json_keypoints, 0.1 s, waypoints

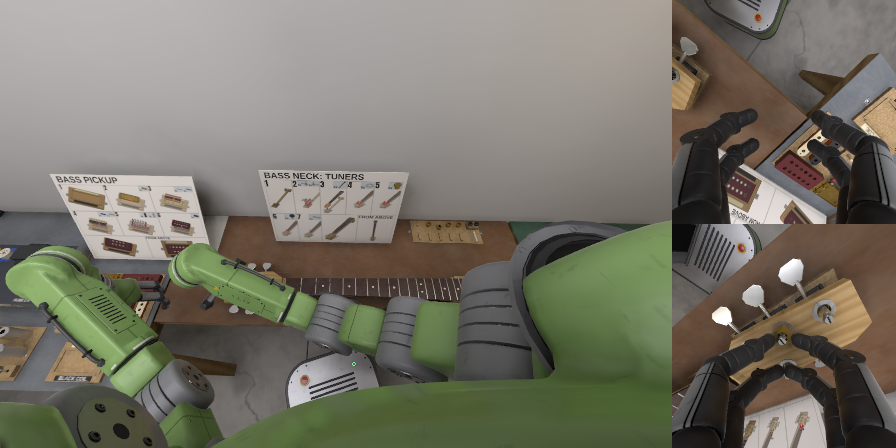R 404 166 75, 13 -15 -98, 75 66 0, 16, tips 18 -16 147, 18 16 147, -18 7 143, -18 -8 143. L 386 412 134, 0 -1 -100, -39 92 0, 55, tips 19 36 147, 18 -36 147, -18 -36 147, -18 35 147. Base. Head -16 57. Camera 101 -15 786, 52 -15 -84, -28 -96 0
{"right": {"points": [388.1, 184.5, 192.4, 390.6, 154.2, 74.9, 417.7, 177.8, 74.9], "thumb": [18.4, -15.9, 147.0], "index": [18.4, 16.0, 146.6], "middle": [-18.4, 7.0, 143.4], "ring": [-18.4, -7.8, 143.2]}, "left": {"points": [386.7, 412.9, 253.8, 371.7, 446.9, 133.7, 401.2, 377.6, 134.0], "thumb": [18.5, 35.7, 147.0], "index": [18.4, -35.6, 146.7], "middle": [-18.4, -35.8, 146.8], "ring": [-18.4, 35.3, 146.9]}, "base": [0.0, 0.0, 0.000], "head": [-0.279, 0.995]}

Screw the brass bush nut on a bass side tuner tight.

{"right": {"points": [387.0, 182.6, 196.4, 396.8, 153.2, 78.9, 418.0, 185.1, 79.0], "thumb": [18.4, -17.1, 147.3], "index": [18.4, 18.1, 146.9], "middle": [-18.4, 8.6, 143.6], "ring": [-18.4, -9.4, 143.4]}, "left": {"points": [385.8, 411.9, 254.4, 371.0, 446.0, 134.3, 400.3, 376.9, 134.5], "index": [18.4, -35.2, 146.3], "middle": [-18.4, -34.8, 145.9], "ring": [-18.4, 35.0, 146.0]}, "base": [0.7, -0.1, 0.001]}
